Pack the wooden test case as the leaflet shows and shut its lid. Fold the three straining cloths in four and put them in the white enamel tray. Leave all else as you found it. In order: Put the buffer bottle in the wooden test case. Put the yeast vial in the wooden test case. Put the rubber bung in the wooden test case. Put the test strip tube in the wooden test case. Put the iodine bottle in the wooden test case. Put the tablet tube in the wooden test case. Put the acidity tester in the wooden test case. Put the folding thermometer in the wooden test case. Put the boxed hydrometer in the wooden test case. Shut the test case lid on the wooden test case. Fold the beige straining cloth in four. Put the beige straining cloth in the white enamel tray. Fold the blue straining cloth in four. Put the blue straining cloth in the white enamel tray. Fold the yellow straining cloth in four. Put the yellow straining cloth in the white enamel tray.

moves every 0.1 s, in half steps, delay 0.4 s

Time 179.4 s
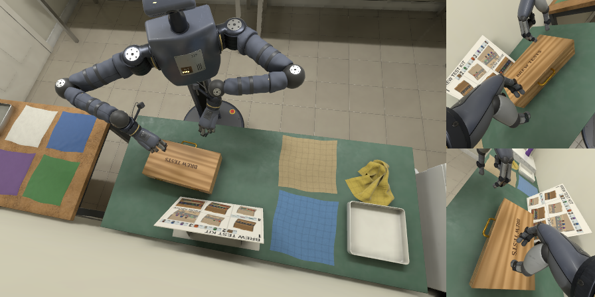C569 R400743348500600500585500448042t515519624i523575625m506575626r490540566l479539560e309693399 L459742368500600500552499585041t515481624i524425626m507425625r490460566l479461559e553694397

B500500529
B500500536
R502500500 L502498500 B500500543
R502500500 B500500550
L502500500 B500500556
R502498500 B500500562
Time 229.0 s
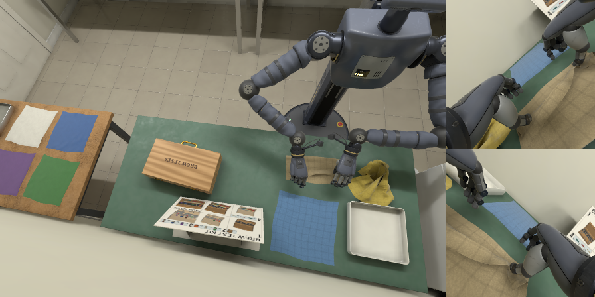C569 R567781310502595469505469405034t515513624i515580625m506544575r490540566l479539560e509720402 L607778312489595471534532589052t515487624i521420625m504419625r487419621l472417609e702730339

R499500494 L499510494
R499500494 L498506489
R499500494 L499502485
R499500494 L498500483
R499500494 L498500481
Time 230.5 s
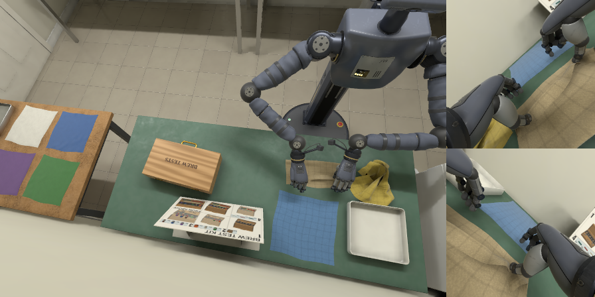C569 R567781304502595469505469405034t515513624i515580625m506544575r490540566l479539560e511721399 L607781306489595471534531589052t515487624i521420625m504419625r487419621l472417609e702729339

hold
hold
hold
R500488500t500502500i500498500 L500490500t500498500i500501500r500506500l500506500
R500476502t501507500i501493500m500500498r500500499l500500499e494484501 L501478502t500493500i500503500m500502500
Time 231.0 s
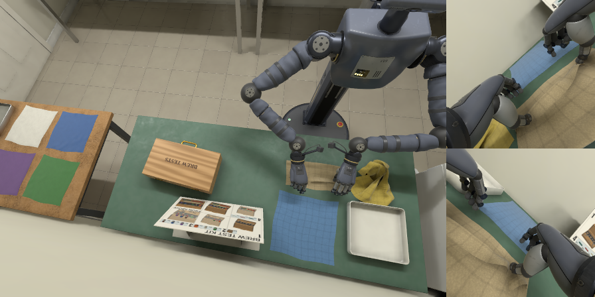C569 R566781303502595469505469405034t515513624i515580625m506544575r490540566l479539560e511721398 L607781302489595471534531589052t515487624i521420625m504419625r487419621l472417609e701729339

R497474514504500501500t500502500i500498500m500500499r499500500l500500499e489476503 L506476508504498499500t500498500i500501500m500501500l500504500
R493482527508502500500t501508499i501493499m500500499r500500499e487476509 L511480515509496496500t500494499i500504500m500502500r500502500l500502500
R489490536513502499500t500499500i500501500m500500501r500500501l500500501 L513488524514496495500t500501500i500502500m500503500r500498500l500498500
R486496542516504500500t500499500 L516496529516496496500t500496500i500502500m500501500r500501500l500501500
R485500546518504500500 L518500529516496494500t500502500m500501500r500498500l500498500e505492497
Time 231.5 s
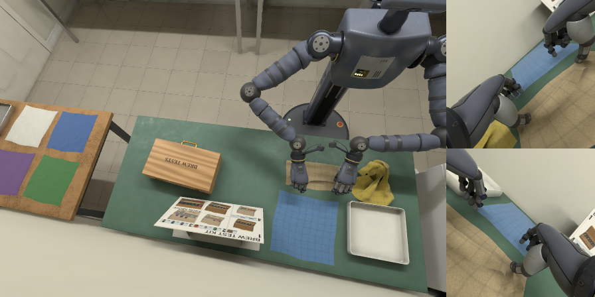C569 R566778303502595470505470405028t515517624i515576625m506544574r490540565l479539559e510719398 L607778303489595471534531589047t515483624i521421625m504420625r487424621l472423609e702728338

R487500546518502500500 L517500531516496494500t500502500e503488495
R487500544516502500500 L517498531516494494500m500501500e505494497
R485500544516504502500 L517498531518494494500
R486500540516504502500 L516500529516496496500
R489500534515502499500 L513500524514496495500
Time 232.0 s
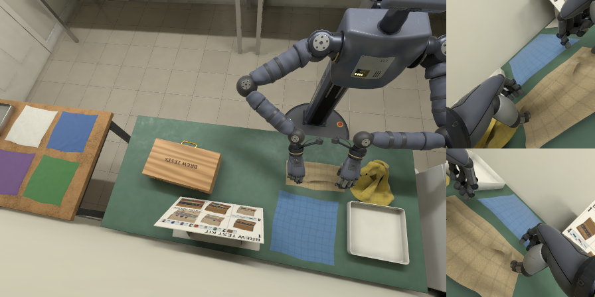C569 R563776315501599483503483402028t515517624i515576625m506544574r490540566l479539560e507713403 L612776310494598484531517593043t515481624i521424625m504423625r487424621l472422609e703726337

R491500527510502500500 L510500517511498497500
R495500519508502500500 L507500512507498498500
R498500510 L504500507
hold
R500500500
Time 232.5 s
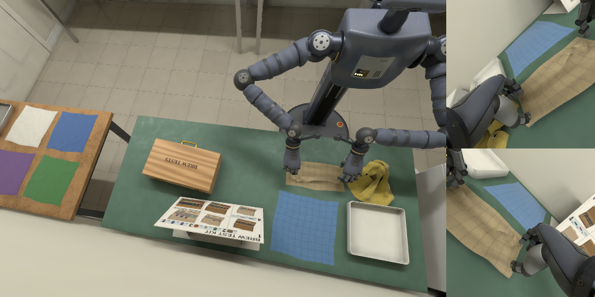C569 R559776326500600497500497400028t515517624i515576625m506544574r490540566l479539560e504709408 L616776318499600498527502596044t515483624i521424625m504423625r487423621l472421609e704725337

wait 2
R501504504 L502506500
R501512506500502500500 L503512503
R502518511 L504518507
R503520513498502501500 L504522509
R501522513498504501500 L504524509498498500500
R501524513 L502522509
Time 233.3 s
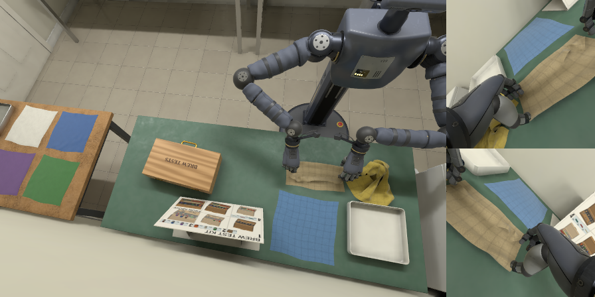C569 R559777329500600500499500400028t515517624i515576625m506544574r490540566l479539560e503708409 L617777319500600500527500596044t515483624i521424625m504423625r487423621l472421609e705725338

R502518511498502500500 L501516506
R501512506 L501512504e502500500
R501504502500502500500
hold
R500500500
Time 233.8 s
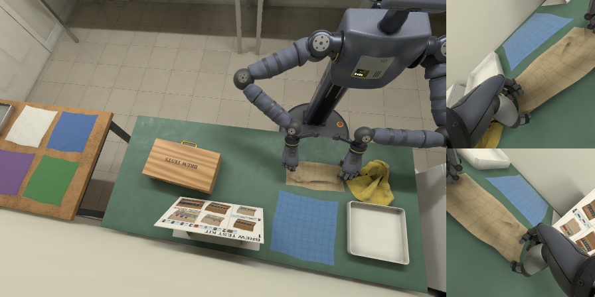C569 R559782332500600499496499400028t515517624i515576625m506544574r490540566l479539560e503711410 L618782322500600499526501597044t515483624i521424625m504423625r487423621l472421609e705729339

hold
L500500500
R500502500 L500502500
L502504500
R502504500 L502504500
L500504500
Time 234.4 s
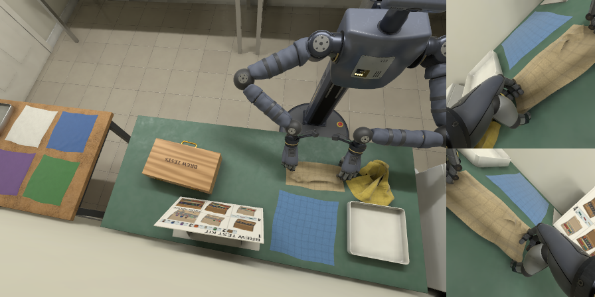C569 R559784332500600498495498400028t515517624i515576625m506544574r490540566l479539560e504711411 L618784322500600499526501597044t515483624i521424625m504423625r487423621l472421609e705729339

R500504502 L500504500
Li500499500
hold
Rt500499500
Ri500501500
Rt500504500i500495500 Lt500495500i500504500m500504500r500505500l500505500
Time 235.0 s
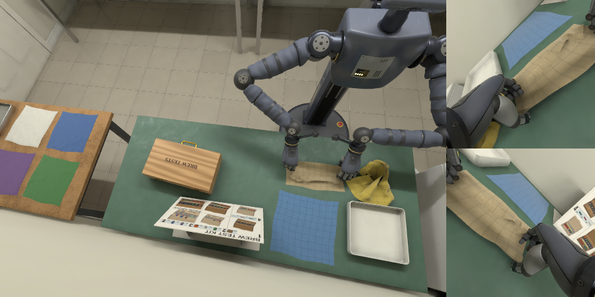C569 R559784333500600498495498400028t515518624i515576625m506544574r490540566l479539560e504712411 L618785322500600498526501597044t515483624i521424625m504424625r487423621l472421609e705729340

Ri500490500 Li500510500m500510500r500510500
Ri500495500 Li500504500m500504500r500505500l500505500
Rt500504500i500495500 Lt500496500i500505500m500504500r500504500l500505500
Rt500504500i500496500 Li500503500m500503500r500502500
L500506500t500496500
Rt500504500i500498500 Lt500496500
Rt500501500 Lt500497500m500499500r500505500l501505500
Rt500504500i500494499m500500499r500500499l500500499 Lt501493499i500503499m500501500l501506500
